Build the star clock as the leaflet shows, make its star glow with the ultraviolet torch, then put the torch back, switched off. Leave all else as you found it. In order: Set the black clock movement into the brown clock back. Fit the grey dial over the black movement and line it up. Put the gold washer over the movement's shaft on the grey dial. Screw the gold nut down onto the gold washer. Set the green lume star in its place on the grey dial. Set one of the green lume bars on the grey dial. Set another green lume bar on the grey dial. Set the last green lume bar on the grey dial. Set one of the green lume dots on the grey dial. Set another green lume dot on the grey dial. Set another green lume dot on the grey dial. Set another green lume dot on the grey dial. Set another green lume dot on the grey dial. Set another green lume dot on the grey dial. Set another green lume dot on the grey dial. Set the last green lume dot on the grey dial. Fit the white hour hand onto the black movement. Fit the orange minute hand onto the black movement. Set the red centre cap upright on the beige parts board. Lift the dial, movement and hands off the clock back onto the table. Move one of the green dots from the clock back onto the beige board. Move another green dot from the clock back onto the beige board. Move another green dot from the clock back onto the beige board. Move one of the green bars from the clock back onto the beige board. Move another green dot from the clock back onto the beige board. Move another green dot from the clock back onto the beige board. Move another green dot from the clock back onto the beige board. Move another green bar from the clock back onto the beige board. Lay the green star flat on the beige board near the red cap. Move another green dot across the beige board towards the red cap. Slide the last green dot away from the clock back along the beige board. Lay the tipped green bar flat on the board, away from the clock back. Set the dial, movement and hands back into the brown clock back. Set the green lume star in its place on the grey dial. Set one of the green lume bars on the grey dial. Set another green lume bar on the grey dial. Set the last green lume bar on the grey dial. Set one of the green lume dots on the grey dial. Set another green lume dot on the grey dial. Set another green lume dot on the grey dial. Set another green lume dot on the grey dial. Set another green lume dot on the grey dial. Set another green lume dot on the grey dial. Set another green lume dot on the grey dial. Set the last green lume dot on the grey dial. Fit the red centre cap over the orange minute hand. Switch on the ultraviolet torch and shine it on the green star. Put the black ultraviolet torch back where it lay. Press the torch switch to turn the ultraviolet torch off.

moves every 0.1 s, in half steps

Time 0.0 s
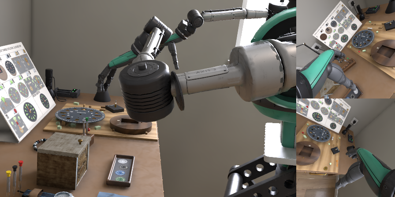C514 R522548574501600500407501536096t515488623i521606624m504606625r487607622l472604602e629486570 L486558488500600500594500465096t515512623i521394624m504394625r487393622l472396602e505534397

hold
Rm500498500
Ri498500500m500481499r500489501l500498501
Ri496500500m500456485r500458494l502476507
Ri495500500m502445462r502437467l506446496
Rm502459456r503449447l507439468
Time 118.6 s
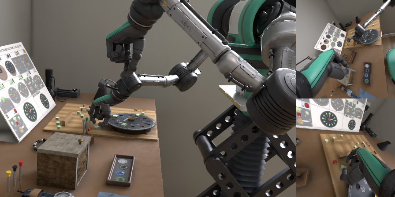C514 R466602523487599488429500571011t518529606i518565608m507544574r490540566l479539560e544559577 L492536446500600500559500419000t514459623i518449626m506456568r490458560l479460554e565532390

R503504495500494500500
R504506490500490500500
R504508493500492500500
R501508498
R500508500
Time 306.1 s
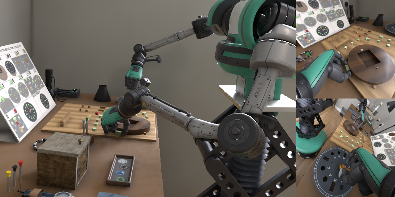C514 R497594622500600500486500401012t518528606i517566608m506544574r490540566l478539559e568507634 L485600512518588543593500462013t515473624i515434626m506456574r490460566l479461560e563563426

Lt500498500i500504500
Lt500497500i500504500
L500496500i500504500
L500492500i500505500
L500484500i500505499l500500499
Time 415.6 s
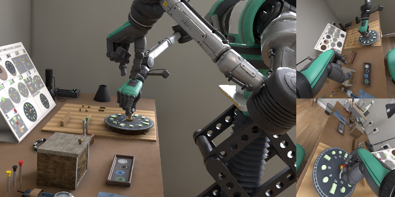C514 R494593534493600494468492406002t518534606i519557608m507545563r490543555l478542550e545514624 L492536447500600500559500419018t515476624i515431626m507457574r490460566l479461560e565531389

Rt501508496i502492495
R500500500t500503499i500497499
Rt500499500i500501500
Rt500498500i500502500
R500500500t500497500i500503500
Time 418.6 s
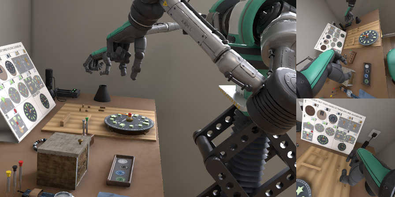C514 R455566574496594466401500511016t517525607i517568608m506544574r490541566l479539560e553505630 L493536447500600500559500419018t515476624i515431626m507457574r490460566l479461560e565532389

R501500498
hold
hold
hold
Rt500500501i499501502
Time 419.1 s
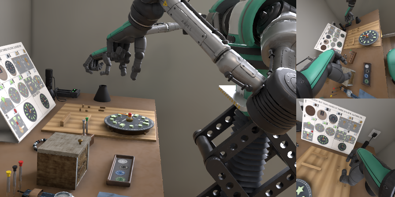C514 R455566574496594466401500511016t517525607i517568608m506544574r490541566l479539560e553505630 L493536447500600500559500419018t515476624i515431626m507457574r490460566l479461560e565532389

Rt501494508i498509510
Rt500481516i497522516
Rt500470515i499530513
Rt500471509i500523506
Rt499481501
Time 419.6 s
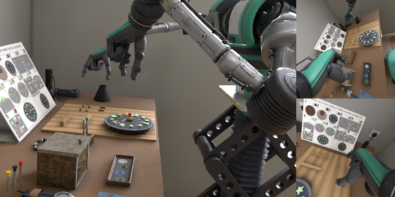C514 R455566574496594466401500511064t517493624i515602625m506544574r490541566l479539560e553505630 L493536447500600500559500419018t515476624i515431626m507457574r490460566l479461560e565532389

Rt498492499i501506499
Rt498496499
hold
hold
R500504500 L500504500
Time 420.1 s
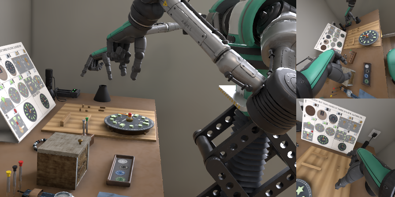C514 R455566574496594466401500511072t515487623i516604624m506544574r490541566l479539560e553505630 L493536447500600500559500419018t515476624i515431626m507457574r490460566l479461560e565532389

R500518500498500499500e502532501 L500518500e500508496
R501536498e504568500 L500534500e500518488
R500550500e506588501 L500546500e499528486
R497540501e506582501 L497540501e498528487
R500526500e507566500 L500528500500500500500e500516488
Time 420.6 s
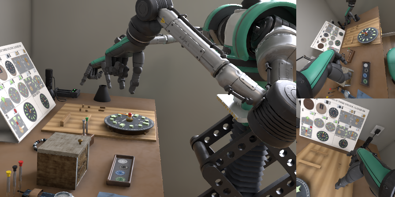C514 R455576574497594466401501511071t515487623i516604624m506544574r490541566l479539560e554521630 L492545447500600500559500419018t515476624i515431626m507457574r490460566l479461560e566537387

R502508501e508544498 Le504500490
R502496501e506518499
Re501504498
L500500500
hold
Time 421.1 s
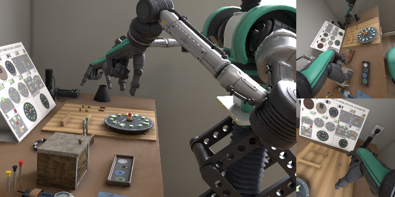C514 R455576574497594466401500511071t515487623i516604624m506544574r490541566l479539560e555526629 L493545447500600500559500419018t515476624i515431626m507457574r490460566l479461560e566537386

R495498504499502502500t500503501i500497501
R477484519494512501500t500508501i500492501
R454472540486526503500t500511501i500488501
R433476560478544505500t499512501i499490500
R418488572470558510500t499512500
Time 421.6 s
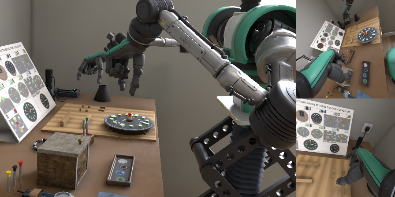C514 R444572583485589457406500533052t515500625i515590626m506544574r490541566l479539560e553527628 L493545447500600500559500419018t515476624i515431626m507457574r490460566l479461560e566537386

R413500576470564514500t500505500i500494499
R413508576472566518500t500504500i500497500
R415516572474568524500t500504500i500496500
R415522570474568526500t500508500i500495500m500500499r500500499l500500499
R415532565478568529500t500501500i500499500m500500501r500499500l501500500
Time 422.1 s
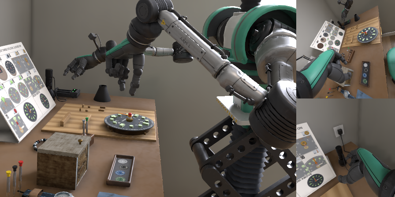C514 R419574602444571457440500580039t515510625i515584626m506544574r490541566l479539559e546538621 L493545447500600500559500419018t515476624i515431626m507457574r490460566l479461560e566537386

R421542559482566529500t500504500i500495500m501500500
R445550539490554524500t500498500i500502500m500500501
R470546519494540517500t500499500
R489528507498522511500i500503500
hold
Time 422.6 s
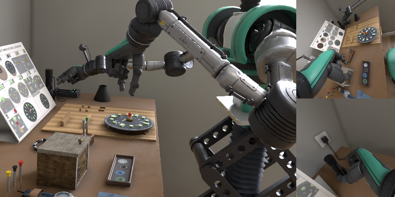C514 R408583610422558476471500596041t515508625i515585626m506544575r490540566l479539560e537550606 L492546447500600500559500419018t515476624i515431626m507457574r490460566l479461560e566537386

hold
R500500500500502500500
hold
hold
hold
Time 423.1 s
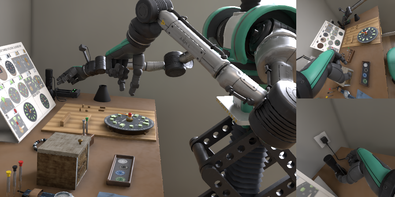C514 R408583610422558477472500596041t515508625i515585626m506544575r490540566l479539560e537551605 L492546447500600500559500419018t515476624i515431626m507457574r490460566l479461560e566537386

hold
hold
R500498500
hold
hold
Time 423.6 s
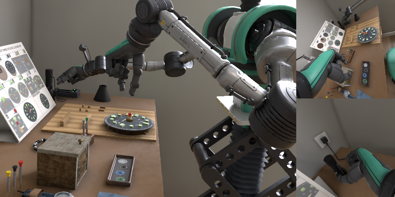C514 R408583610422558477472500596041t515508625i515585626m506544575r490540566l479539560e537551605 L492546447500600500559500419018t515476624i515431626m507457574r490460566l479461560e566537386

R488508493t500504500i500496500
R475518487
R464524482t500504500i500496500
R463526487t500504500i500496500
R470522488i500495500
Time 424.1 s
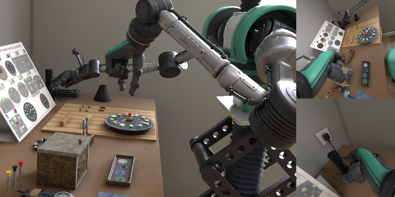C514 R401588607422558477472500596033t515513625i515580626m506544575r490540566l479539560e530551598 L492546447500600500559500419018t515476624i515431626m507457574r490460566l479461560e566537386

R479514492t500503500i500495500
R489508495t500503500i500495500
R496504500t500504500i500494500
Rt500504500i500494500
Rt500504500i500494500
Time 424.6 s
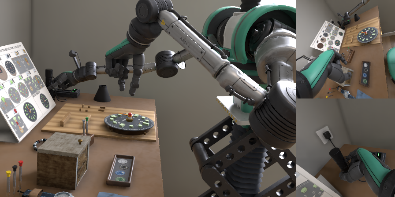C514 R398590606422558477472500596024t515518625i515572626m506544575r490540566l479539560e527550594 L492546447500600500559500419018t515476624i515431626m507457574r490460566l479461560e566537386

Rt500505500i500494500
Rt500505500i500494500
Rt500505500i500498500
Rt500505500
Rt500505499i500493498m500500499
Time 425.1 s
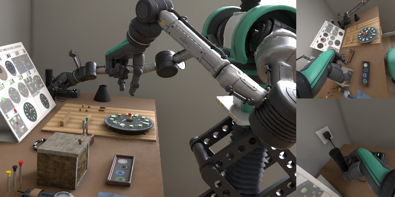C514 R399590606422558477472500596017t515524625i515569626m506544575r490540566l479539560e527550594 L492546447500600500559500419018t515476624i515431626m507457574r490460566l479461560e566537386

Rt501512497i502484496m500500497r500501498l500500498
Rt501518494i503477492r500500497l500500497
Rt502522494i504476492m500500497
Rm500500497r500500497l501500497
R500498500m500500497r500500497
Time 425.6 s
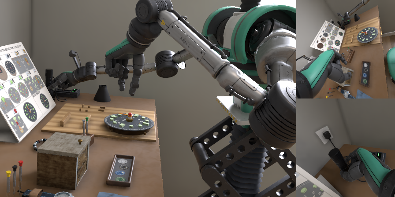C514 R398590606422558477472500596015t515525624i516565625m506544570r491540562l479539556e527550594 L492546447500600500559500419018t515476624i515431626m507457574r490460566l479461560e566537386

R500492500m500500497l500500498
R500482500m500500497r500500497l500500498e502492513
R507458497501494503500e512490531
R512434491501486503500m500500497r500500497l500501498
R530420481500476500500
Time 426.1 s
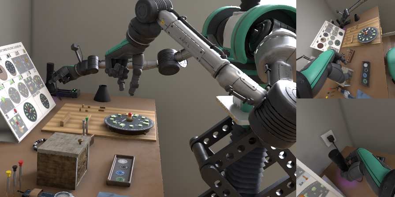C514 R400581605423557472466500594015t514525624i517565625m506544566r491540558l479540553e529548599 L492546447500600500559500419018t515476624i515431626m507457574r490460566l479461560e566537386

R545420469500468500500m500500497r499501498l500501498 L503500499
R559430459500464500500
R567440449500462500500
R572452444500462500500t504522493m500501499r500502499l500501499e558462569
R573460442500462500500
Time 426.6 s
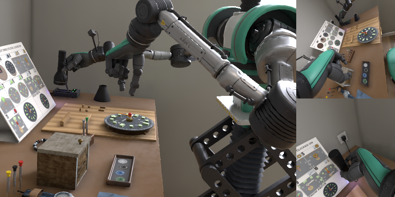C514 R417565592435558451439499579015t514525624i517565625m506544563r490541557l478541551e544542617 L492546447500600500559500419018t515476624i515431626m507457574r490460566l479461560e566537386

R576468441498462499500
R577470440500462500500
R577476440500462500500
R577482437500462500500
R577486437498462499500
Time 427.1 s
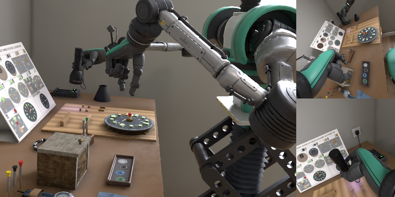C514 R437560575454558433417499556015t515525624i517565625m506545563r490542556l478541551e556531628 L493546447500600500559500419018t515476624i515431626m507457574r490460566l479461560e566537386

R577488437498462499500
R577492437499462502500
R578496435499462502500
R578502435500464500500t504522494r500501499
R576504434500464500500
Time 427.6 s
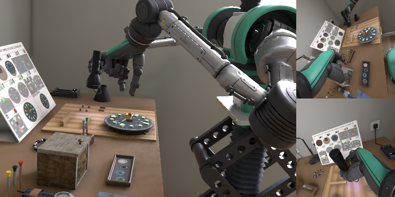C514 R458559559478558421404500527015t515524624i517565625m506545563r490543556l478541551e564521633 L493546447500600500559500419018t515476624i515431626m507457574r490460566l479461560e566537386

R576510434500462500500
R574514433500462500500
R570526435500464500500
R566536439498464499500
R545538457497472501500
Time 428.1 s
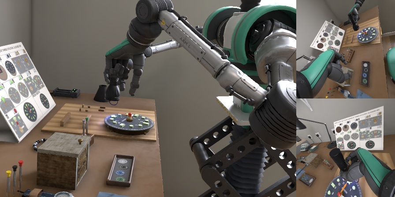C514 R477566543504557418400500495015t516524624i517565625m506545563r490543556l478541551e565520633 L493546447500600500559500419018t515476624i515431626m507457574r490460566l479461560e566537386

R525536475499480502500
R508522491500488500500
R502508497
hold
hold
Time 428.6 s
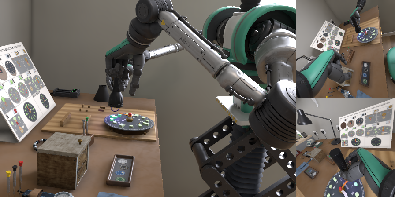C514 R479570541509557419401500488015t516524624i517565625m506545563r490543556l478541551e564524632 L492546447500600500559500419018t515476624i515431626m507457574r490460566l479461560e566537386

hold
hold
hold
hold
hold
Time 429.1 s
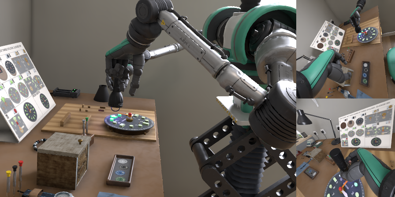C514 R479570541509557419401500489015t516524624i517565625m506545563r490543556l478541551e564524632 L492546447500600500559500419018t515476624i515431626m507457574r490460566l479461560e566537386

hold
hold
hold
hold
hold
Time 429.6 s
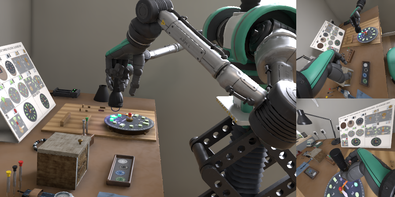C514 R479570541509557419401500489015t516524624i517565625m506545563r490543556l478541551e564524632 L493546447500600500559500419018t515476624i515431626m507457574r490460566l479461560e566537386

hold
hold
hold
hold
hold
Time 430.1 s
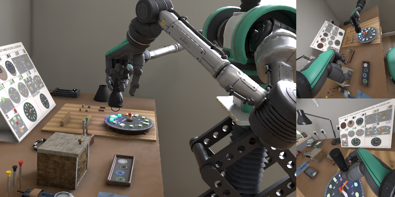C514 R479570541509557419401500489015t516524624i517565625m506545563r490543556l478541551e564524632 L493546447500600500559500419018t515476624i515431626m507457574r490460566l479461560e566537386

hold
hold
hold
hold
hold
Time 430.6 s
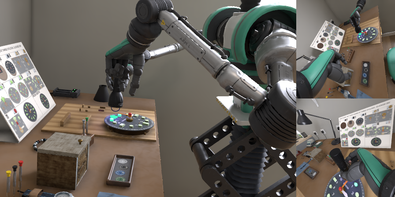C514 R479570541509557419401500489015t516524624i517565625m506545563r490543556l478541551e564524632 L493546447500600500559500419018t515476624i515431626m507457574r490460566l479461560e566537386

hold
hold
hold
hold
Rt501522494
